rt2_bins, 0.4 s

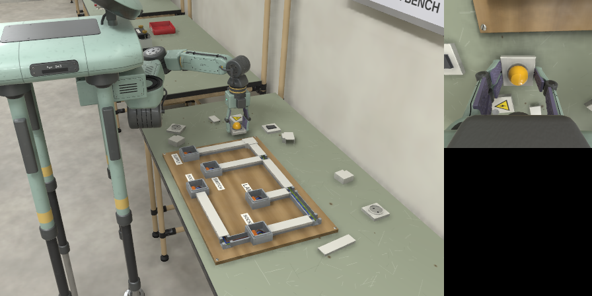R 586 87 31, 0 0 -100, -100 -2 0, 57. Base. Camera 50 -1383 876, 26 81 -52, 95 -31 0

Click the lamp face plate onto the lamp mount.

0 115 63 158 128 128 128 154 128 128 128
